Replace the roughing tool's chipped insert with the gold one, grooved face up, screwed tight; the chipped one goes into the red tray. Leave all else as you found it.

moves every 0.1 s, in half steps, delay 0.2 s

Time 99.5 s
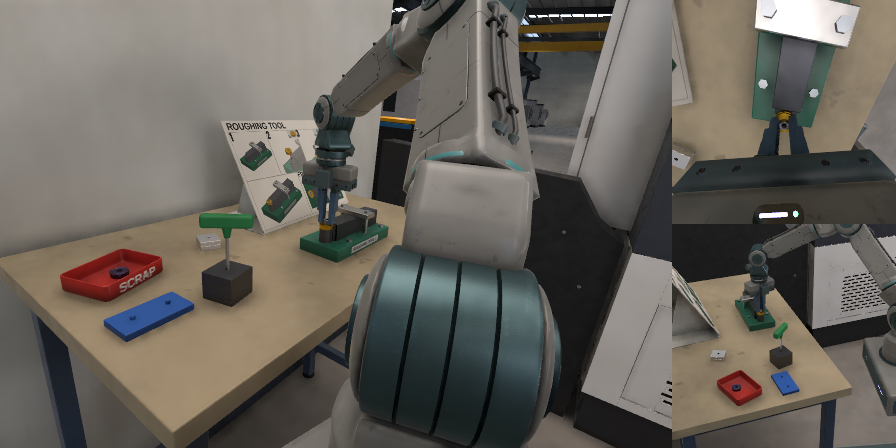C519 R499568445500600500591500458012e535474372

R499500497498606499500
R498500499497606501500e476492496
R498500499499604502500
R498500499499604502500
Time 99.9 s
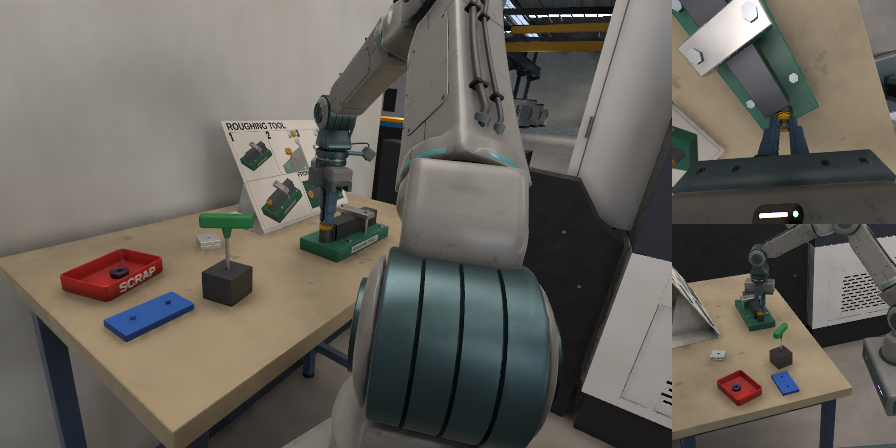C519 R499568445500600500538500407012e529471370

R498500499500606500500
R498500499498606499500
R497500501497606501500
R497500501499606502500
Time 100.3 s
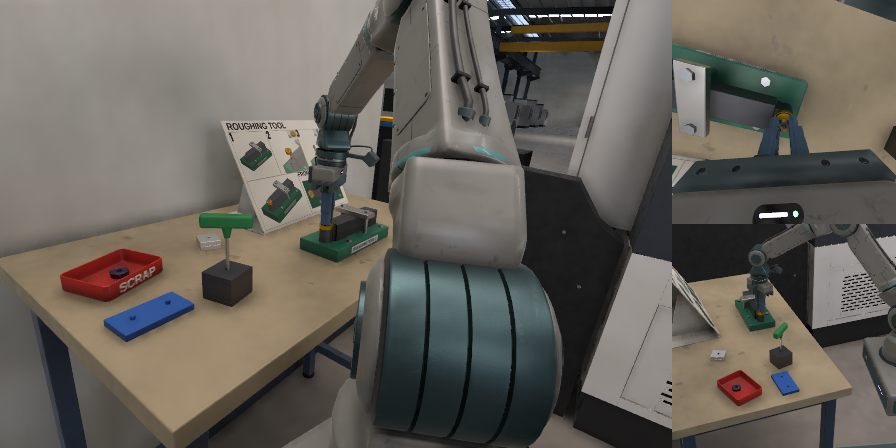C519 R499568444500600500463500407012e523469369

R499500502499606502500
R499500502499604502500
R499500502500604500500
R499500502500606500500
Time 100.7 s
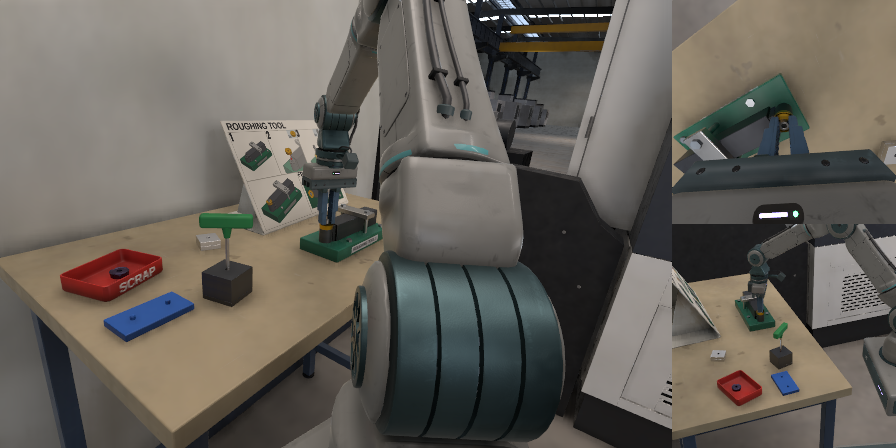C519 R499568444500600499409500459012e517468368

R499500502500606500500
R499500502500606500500e478500496
R499500502500606500500
R499500502499606502500
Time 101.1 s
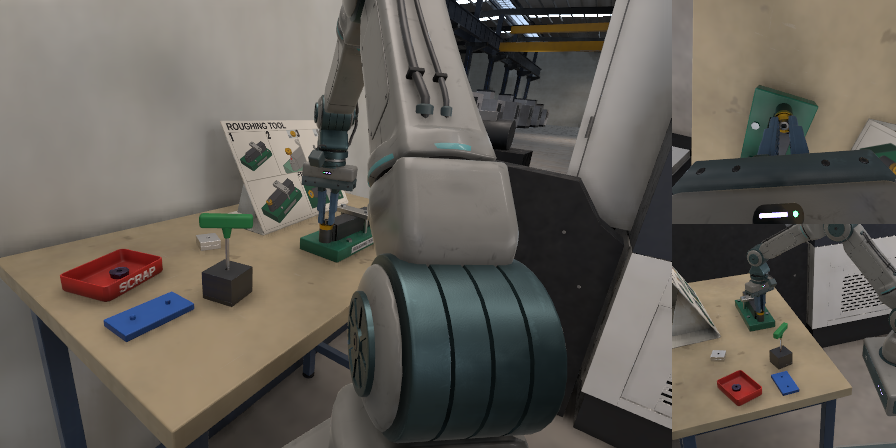C519 R499568444500600499406500533012e510468367

R499500502499606502500
R499500502500606500500
R500500500500600500500
R500500500500576500500
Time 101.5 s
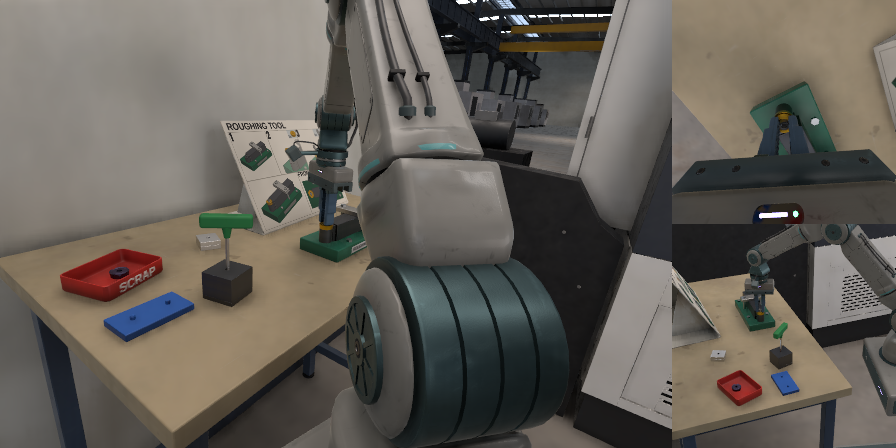C519 R498568444500600499456500590012e505468367

R500500500500552500500
R500500500500538500500
R502500501500534500500
R500500500500534500500
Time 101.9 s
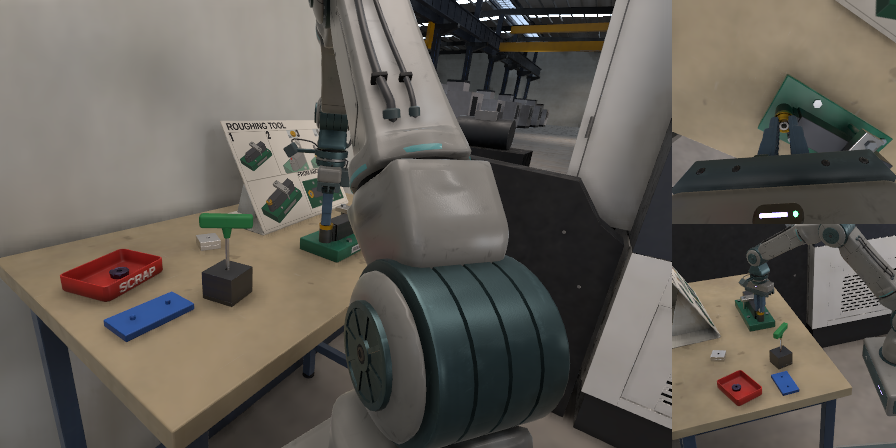C519 R498568445500600500505500600012e500469366

R500500500500540500500
R500500500500564500500
R500500500500588500500
R500500500499602502500
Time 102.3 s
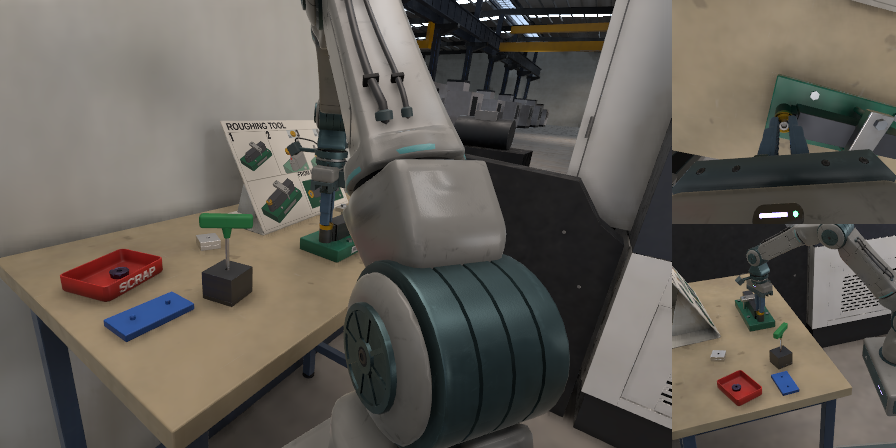C519 R498568445500600500528500596012e498469366

R501500498499602502500
R501500498500584500500
R501500498498560499500
R501500498498534499500
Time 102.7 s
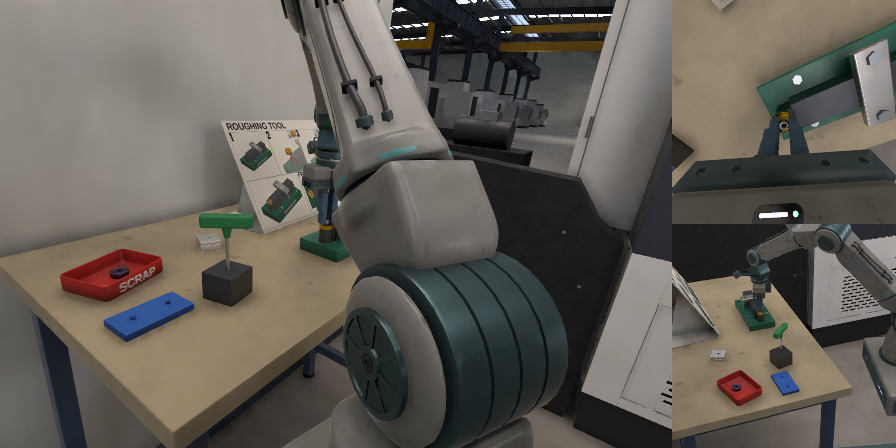C519 R499568445500600500587500550012e492471365

hold
hold
hold
R500500500500478500515
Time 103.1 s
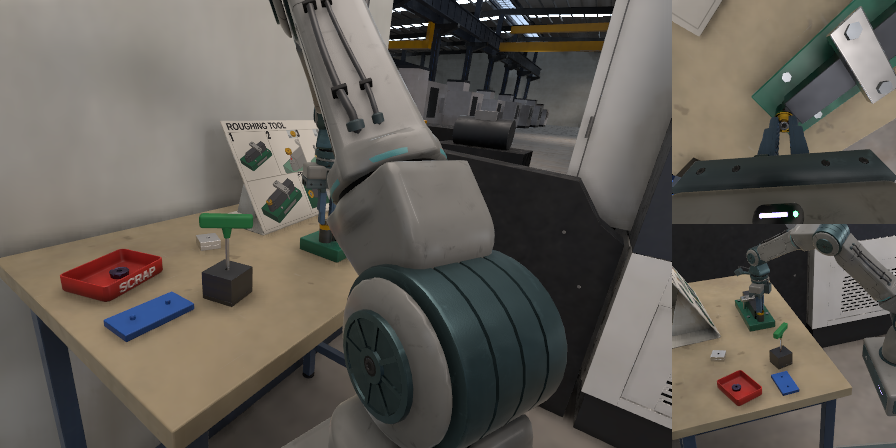C519 R499568445500600500595500530012e489472365

R500500500500452500509
R500500500500426500500
R500498500500406500500e535490502
R500498500501396498500
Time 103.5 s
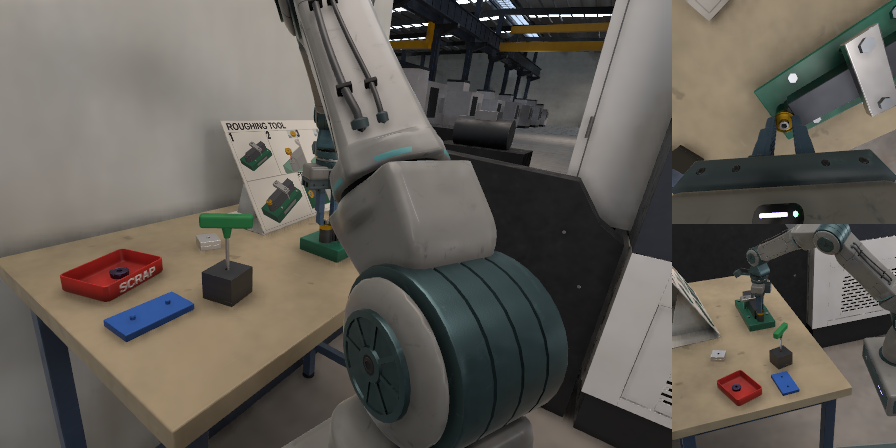C519 R499568445500600500586500551021e491471365

R501498503503394499500
R499500502500394500500
R500500500500394500500
R500500500500396500500
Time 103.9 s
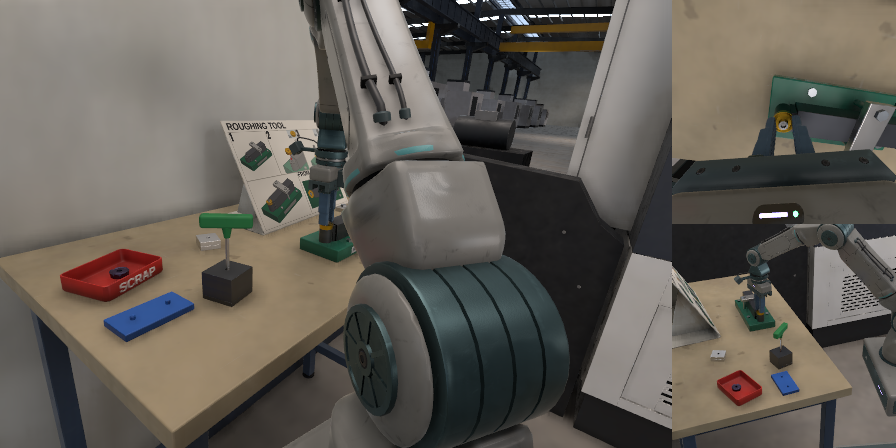C519 R499568445500600500529500596021e497469366

R501498498501396498500
R500498500501394498500
R500500500500394500500
R500500500500394500500
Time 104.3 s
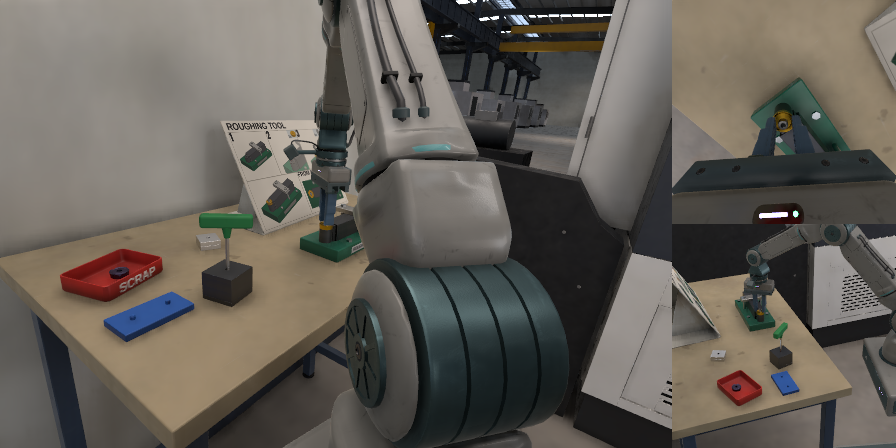C519 R499568445501600500455500589021e503469367

R500500500502394501500
R500500500502394501500
R502500501501396498500e536500506
R502500501501396498500
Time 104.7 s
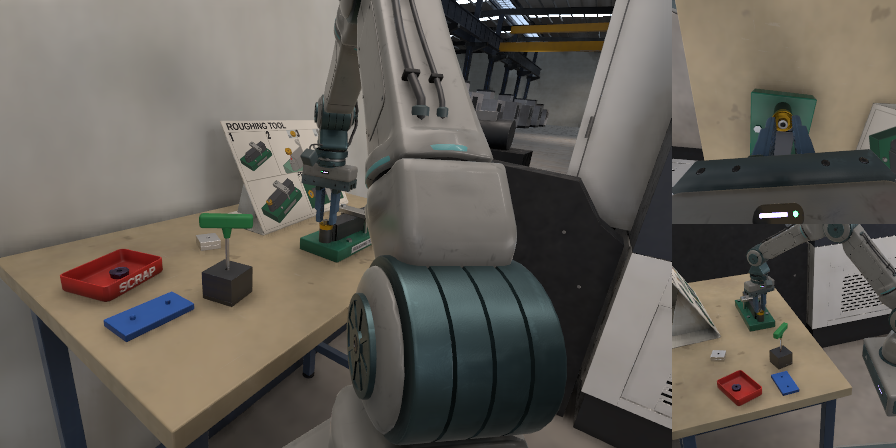C519 R498568445500600500409500541021e509468367

R500500500501394498500
R499500497500394500500
R498500499500394500500
R502500501501394498500
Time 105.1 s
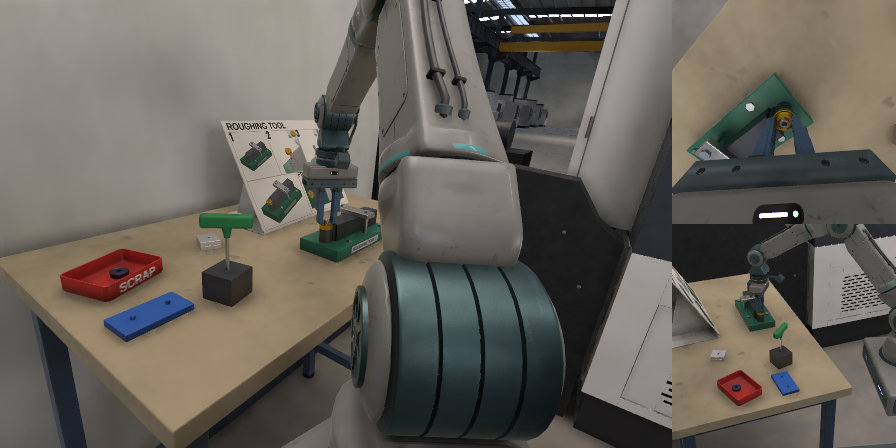C519 R499568445500600500410500457021e516468368

R502500501501394498500
R501500498500396500500
R500500500500396500500
R500500500500394500500
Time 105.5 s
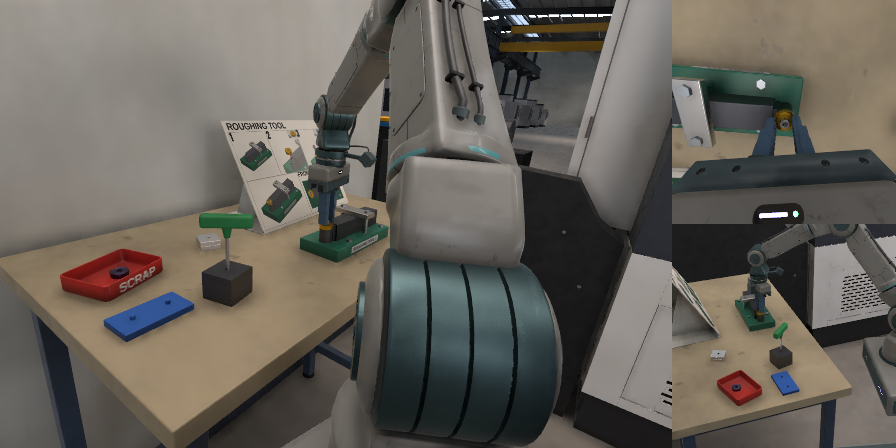C519 R499568445500600500465500406021e522469369

R498498499503394499500
R500498500503394499500
R500500500500394500500e535516508
R500502500500396500500
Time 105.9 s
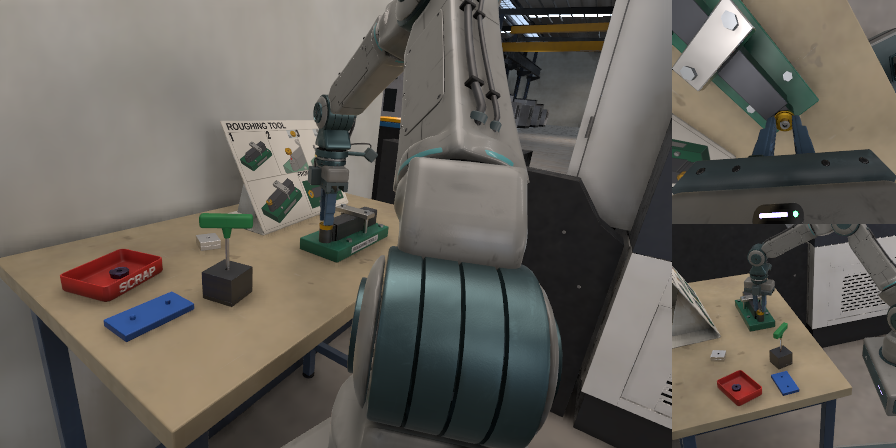C519 R499568445500600500539500408021e528471370

R502500501500398500500
R501498498501416498500
R500500500501438498500
R500502500500466500500
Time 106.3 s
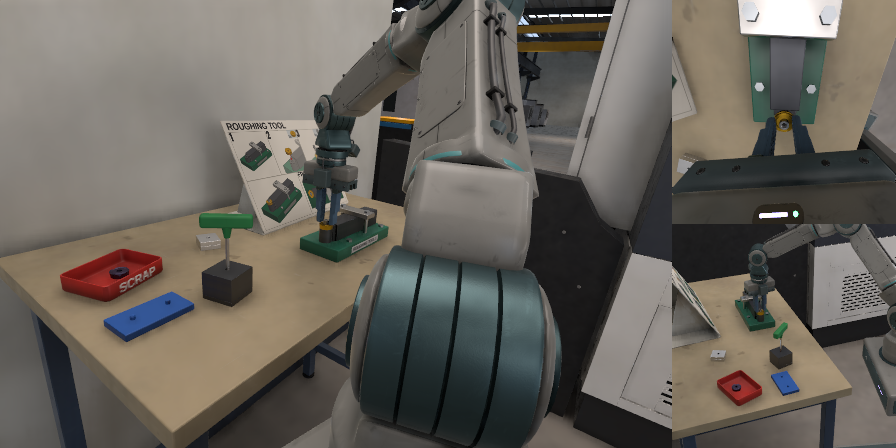C519 R499568445500600500591500459021e534474372

R500500500
hold
hold
R500500500500522500479
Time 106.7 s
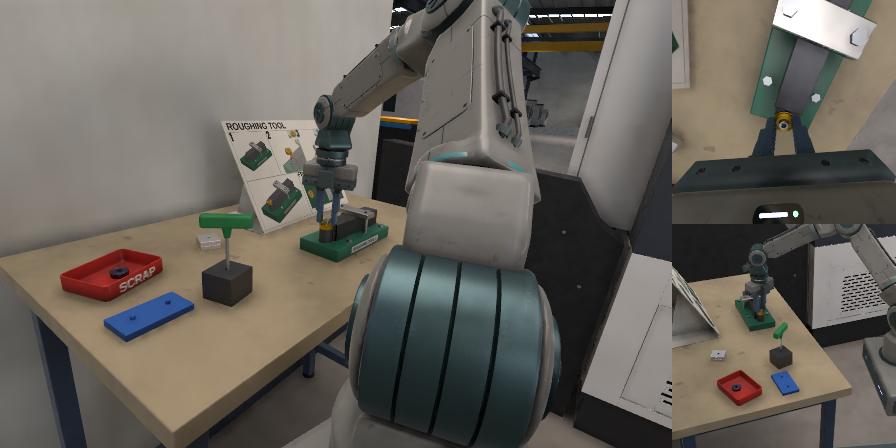C519 R499568445500600500598500479021e537475373

R500500500500546500500
R499500497500574500500
R499500497500594500500
R499500497499604502500
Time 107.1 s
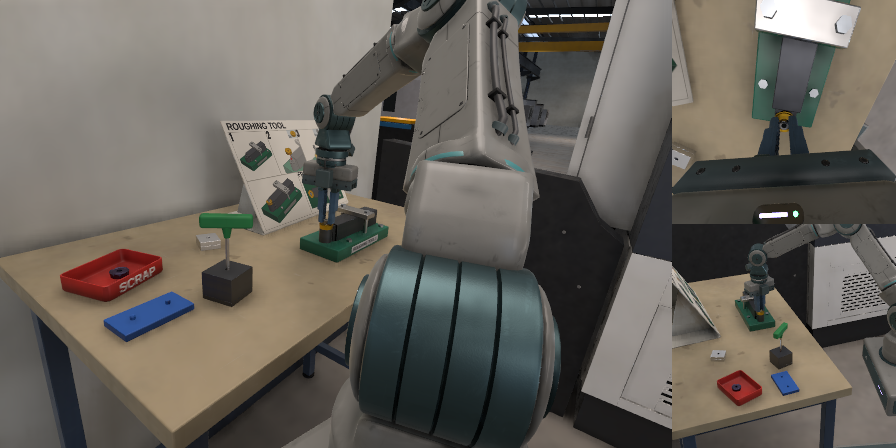C519 R499568445500600500591500458011e535475372

R499500497499606502500e475488493
R499500497500606500500
R498500499500606500500
R498500499499606502500
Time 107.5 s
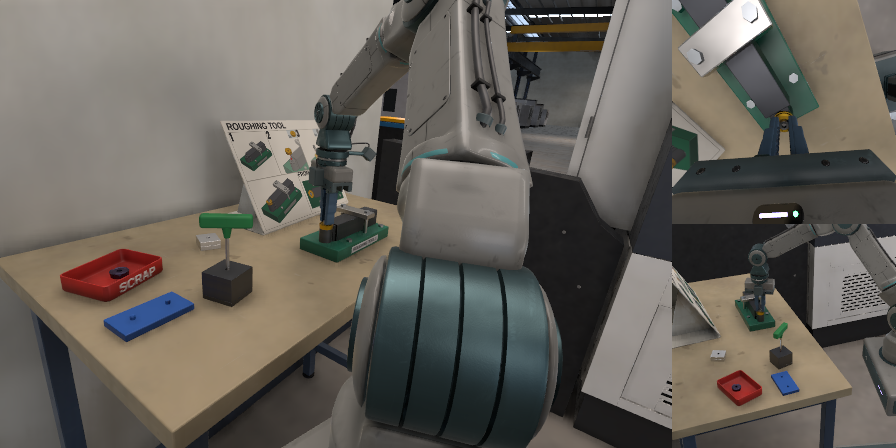C519 R499568445500600500538500407011e530472370

R498500499499604502500
R498500499499604502500
R497500501497606501500
R497500501497606501500
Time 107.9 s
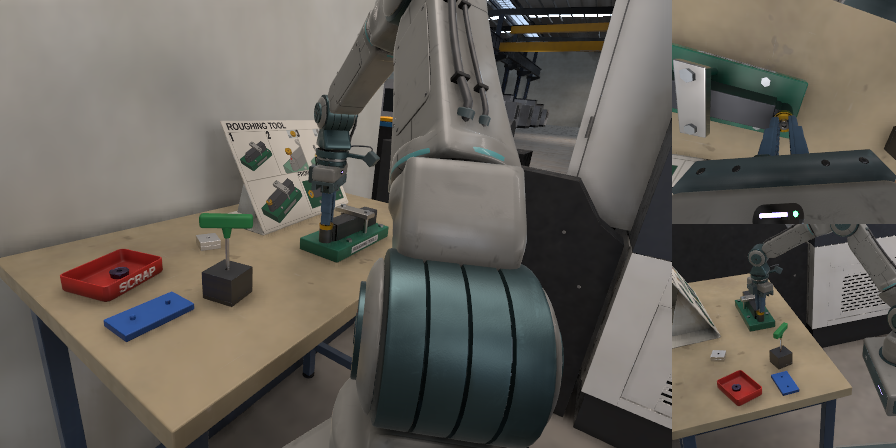C519 R499568444500600500463500407011e523469369

R497500501499606502500
R497500501501606503500
R499500502499606502500e478498496
R499500502499606502500
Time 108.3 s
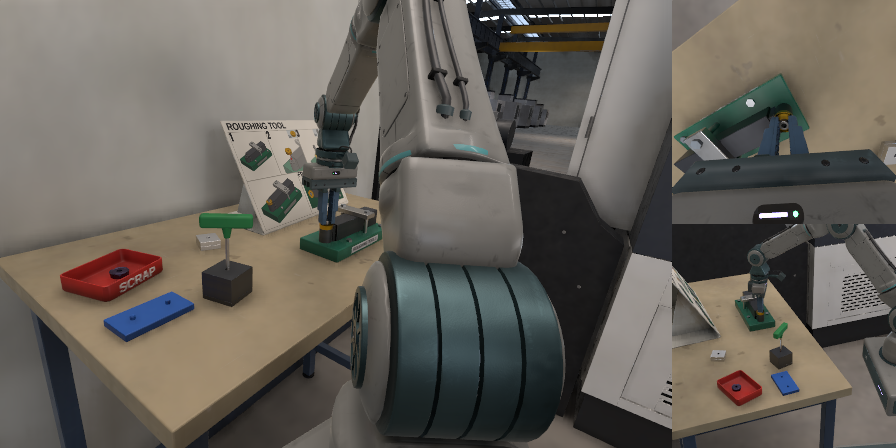C519 R499568444500600500409500459011e516468368

R499500502500606500500
R499500502500604500500
R499500502500604500500
R499500502499606502500
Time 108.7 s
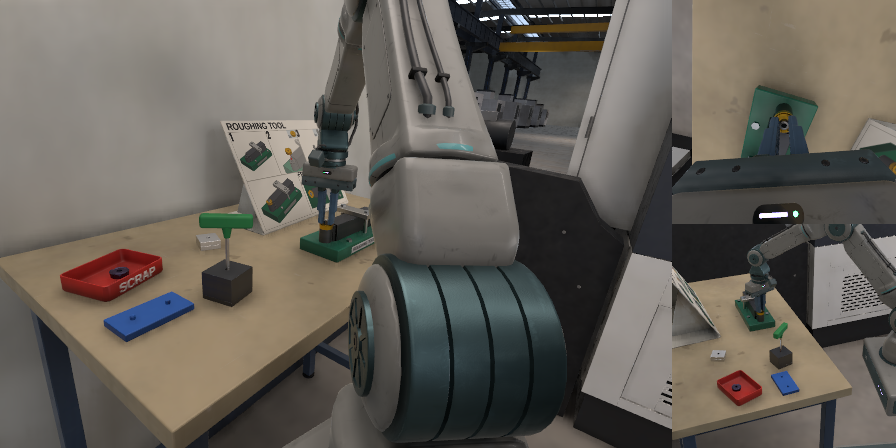C519 R499568444500600500406500534011e511468367

R499500502500602500500
R499500502500578500500
R502500501500550500500
R502500501500538500500
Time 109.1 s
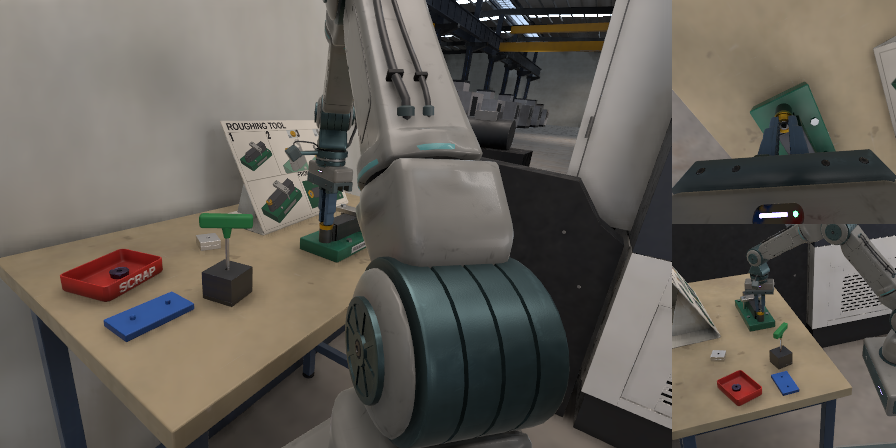C519 R498568444500600500453500588011e504468367

R502500501500534500500
R502500501500534500500
R502500501500540500500
R502500501500564500500
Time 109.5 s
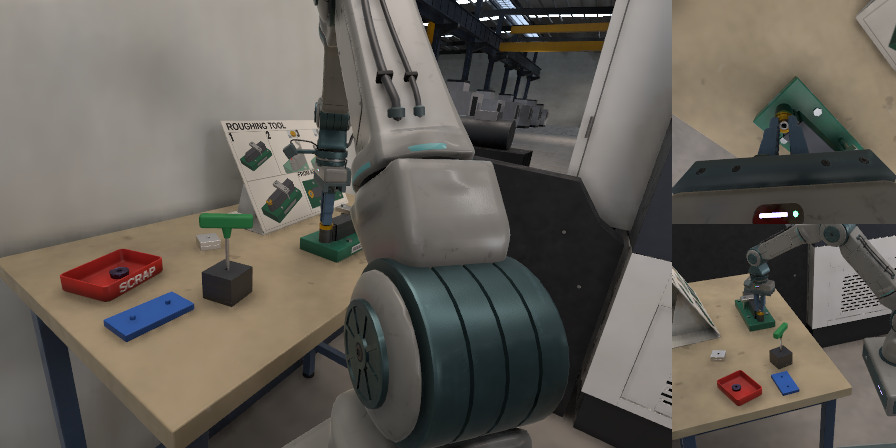C519 R498568444500600500479500598011e502469366

R500500500500584500500e484502498
R500500500500574500500
R500500500500550500500
R501500498500538500500
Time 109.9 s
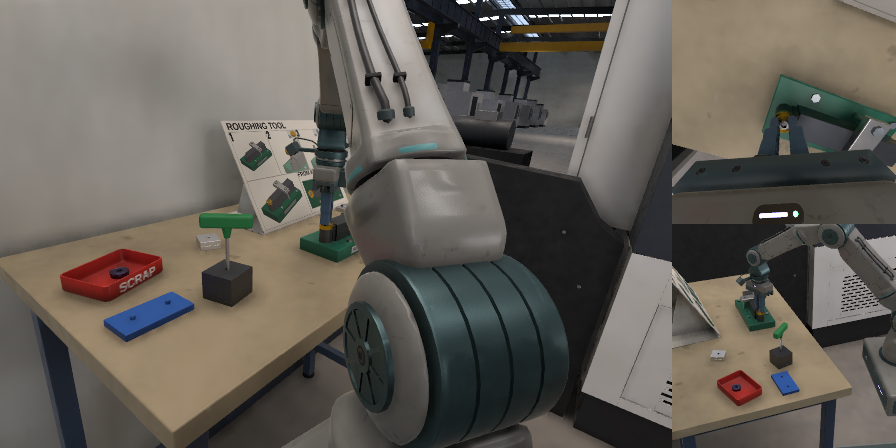C519 R498568445500600500527500596011e499469366

R501500498500536500500
R501500498500534500500
R501500498500538500500
R501500498499562502500
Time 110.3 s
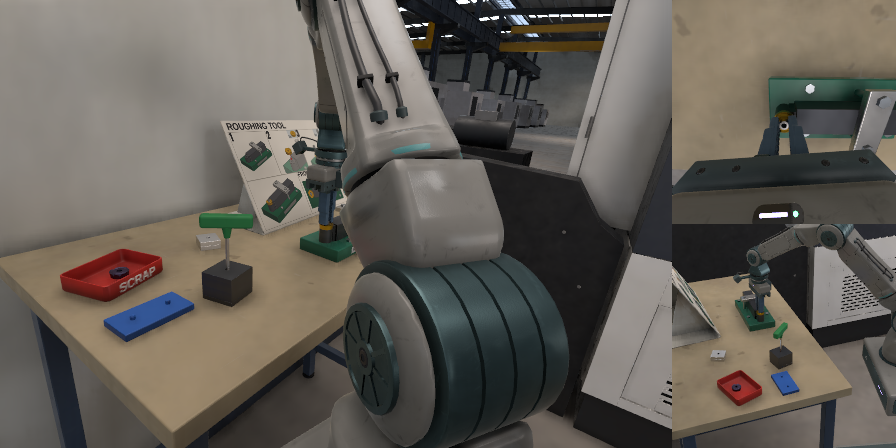C519 R498568445500600500553500584011e496469366

R501502498497586501500
R501502498497582501500
R501500498498562499500
R501500498500534500500
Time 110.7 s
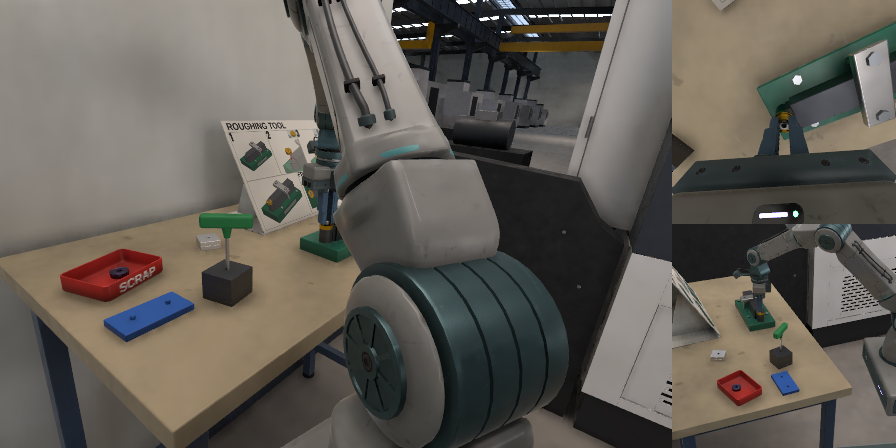C519 R499568445500600500587500550011e493470365

hold
hold
R501500498498500499540
R499494497498498499540
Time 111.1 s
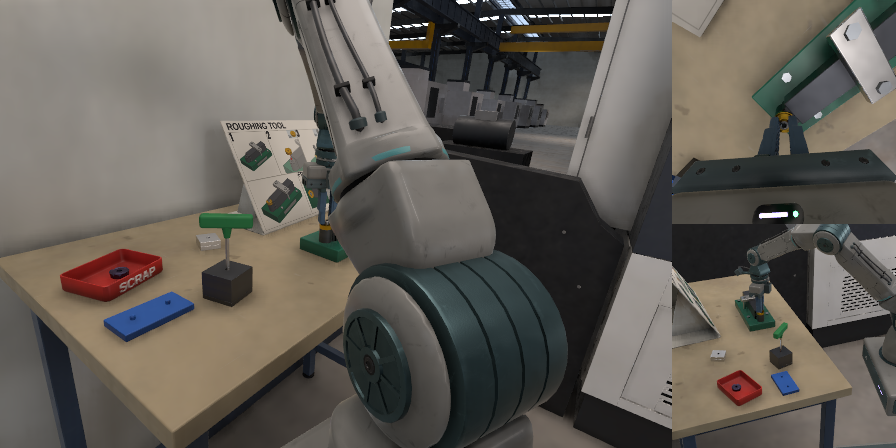C519 R499568445500600501595500530011e490471365

R499474497500496500540
R496454494504490501540
R485448482513466500540
R471452468521442501526
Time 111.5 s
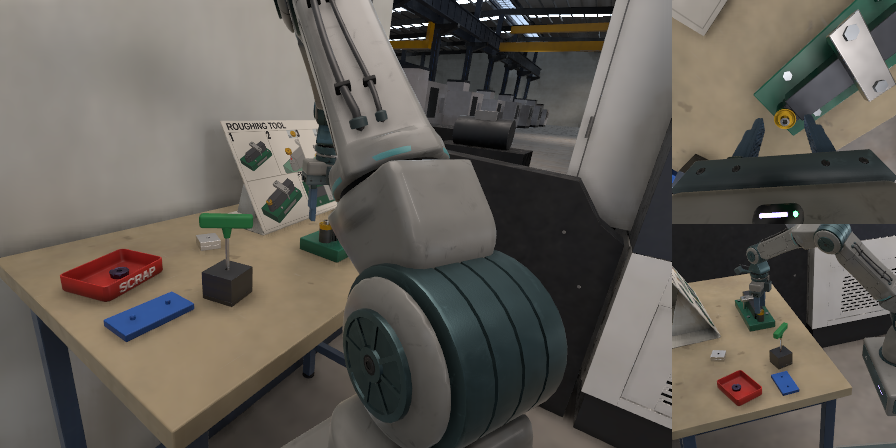C519 R498564444500600500595500532069e490471364

R461462461526428499500
R463470459529424495500
R462478457526422492500
R461478454523422489500
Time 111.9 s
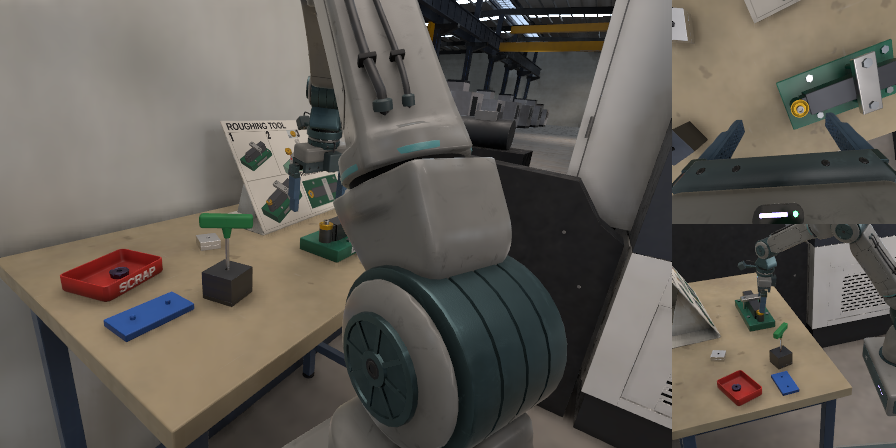C519 R493556439497599513578494562110e494460352

R459478454518422485500
R459480454514422484500
R460482452513422481500
R462482451511422481500
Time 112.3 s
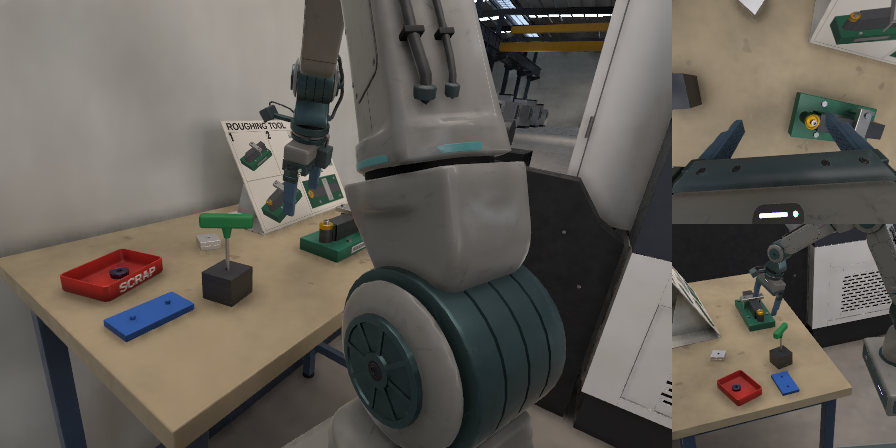C519 R484551429493596527524475594110e499451338

R461482448507422479500
R461484448504422478500
R461486448501422479500
R461486448499422478500
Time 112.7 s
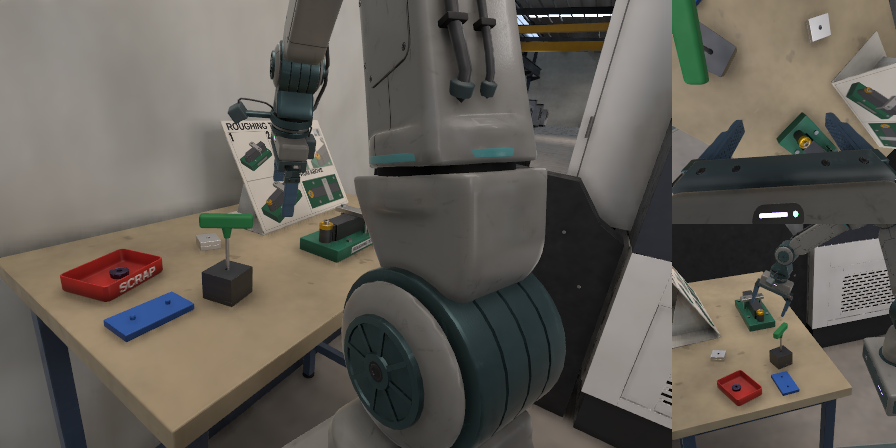C519 R476547418490595529466470589110e504447329

R461486448495422477500
R462488446493422476500
R464490447488422479500
R466490448484422479500
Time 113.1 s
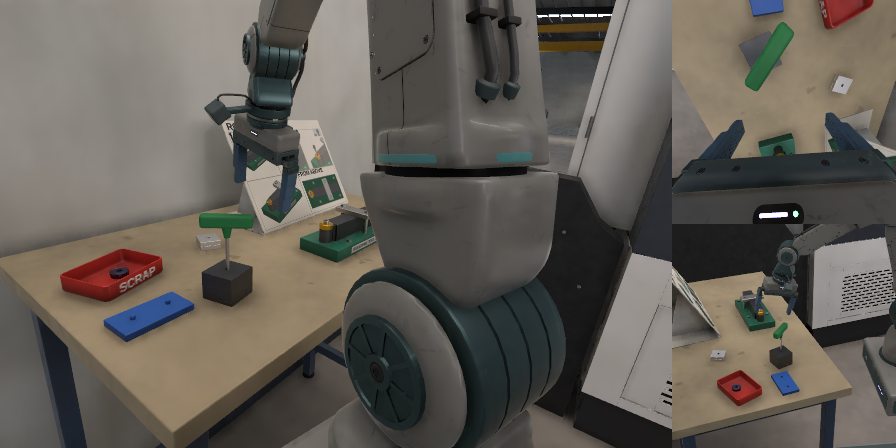C519 R468544407491597521419480556110e506446324

R467494450481426481500
R470498453482432485500
R479506463486448491500
R486510478491468495500
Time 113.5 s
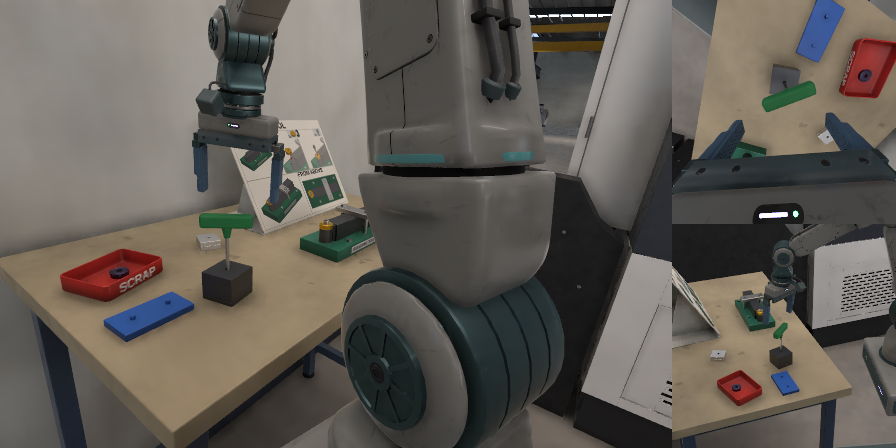C519 R460543396497600507400497505110e504446324

R493508489495486496500
R497504497
hold
R502500501499500502500
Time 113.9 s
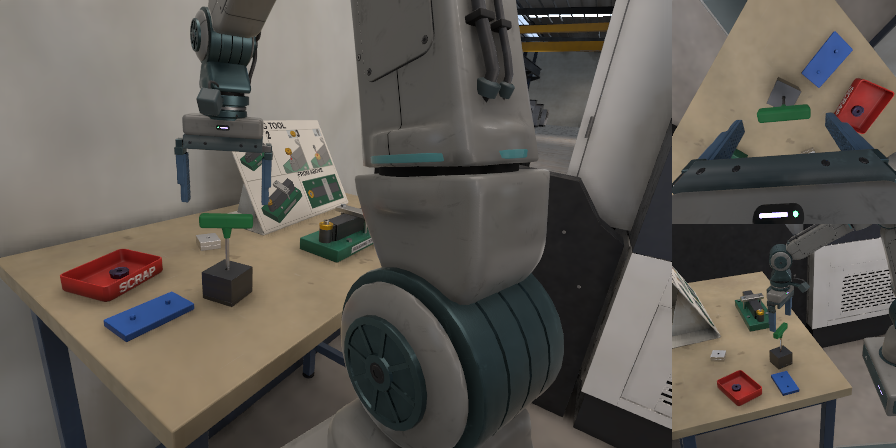C519 R458544392500600500401500485110e502447326

hold
R500500500500500500500
hold
hold
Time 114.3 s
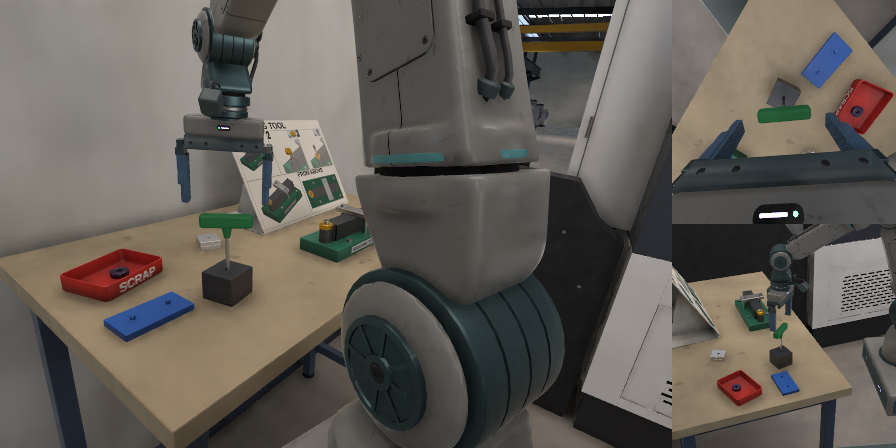C519 R458544392500600500401500485110e502447326

R500518500
R499538502
R499554502
R499558502
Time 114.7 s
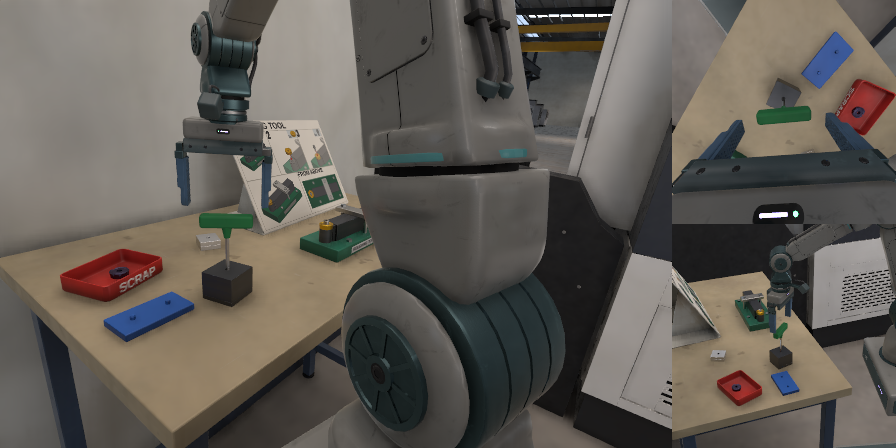C519 R458547392500600500401500485110e502447326

R502552501
R500540500
R501522498
hold
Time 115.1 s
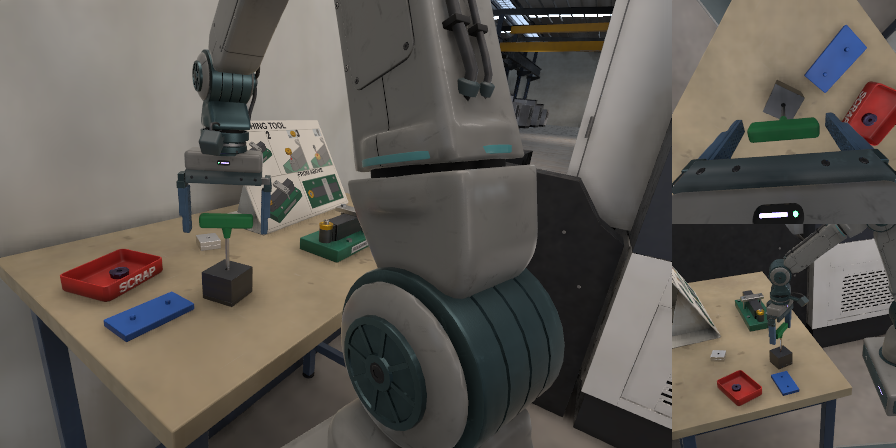C519 R458558392500600500401500485110e499449331

R500500500
hold
R500500500500500500460
R500500500500500500460
R500500500500500500460
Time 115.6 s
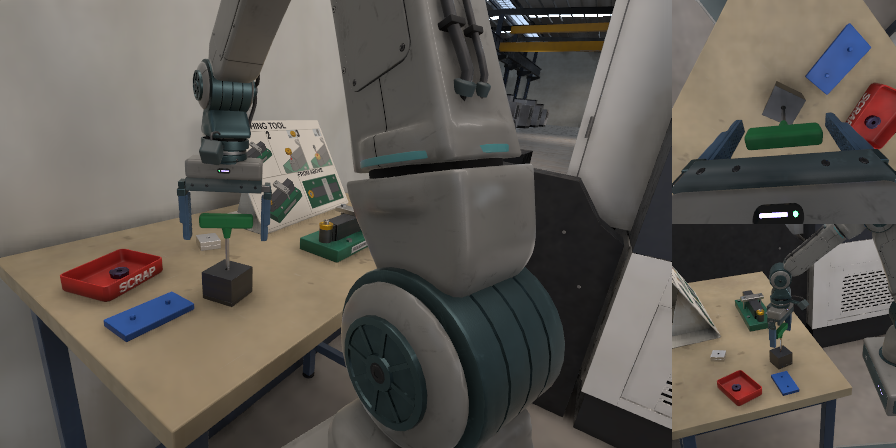C519 R458560392500600500401500485110e498450332

R502500501500500500490
R502500501500500500490
R500500500500500500490
hold
